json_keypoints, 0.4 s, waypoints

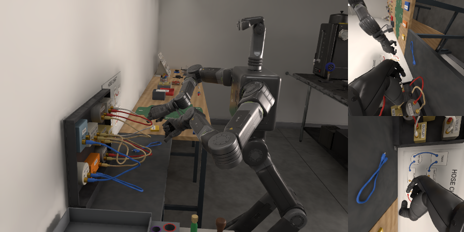R 475 -233 954, 40 -59 -70, 85 53 3, 13, tips 17 27 106, 18 66 108, 7 44 74, -10 40 66, -21 39 60. L 390 99 983, 72 1 -69, -1 100 0, 13, tips 17 -28 106, 17 -67 108, 6 -43 74, -10 -40 66, -21 -39 60. Base. Camera 309 1445 1513, 3 -96 -29, -100 -4 4
{"right": {"points": [427.1, -161.6, 1038.1, 461.4, -241.6, 953.8, 489.1, -224.1, 954.9], "thumb": [17.4, 27.3, 106.4], "index": [17.7, 66.4, 108.1], "middle": [6.6, 43.7, 74.4], "ring": [-10.3, 40.0, 66.1], "little": [-21.2, 39.1, 59.5]}, "left": {"points": [304.0, 98.7, 1066.5, 390.2, 115.6, 983.1, 390.5, 83.1, 983.2], "thumb": [17.3, -27.6, 106.2], "index": [17.2, -67.0, 107.9], "middle": [6.4, -43.4, 74.1], "ring": [-9.7, -40.2, 65.8], "little": [-21.5, -38.7, 59.6]}, "base": [0.0, 0.0, 0.000]}

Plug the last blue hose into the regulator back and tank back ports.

{"right": {"points": [401.4, -179.8, 942.2, 421.8, -264.4, 857.9, 452.0, -250.6, 857.8], "thumb": [17.4, 27.4, 106.4], "index": [17.7, 65.4, 108.1], "middle": [6.6, 43.3, 73.7], "ring": [-10.4, 40.0, 65.5], "little": [-21.5, 39.2, 59.9]}, "left": {"points": [304.2, 98.7, 1066.4, 390.3, 115.7, 983.0, 390.7, 82.8, 983.1], "index": [17.0, -67.5, 107.9], "middle": [5.7, -43.8, 74.7], "ring": [-9.8, -40.1, 65.8], "little": [-21.2, -38.7, 59.7]}, "base": [0.2, 0.0, 0.000]}
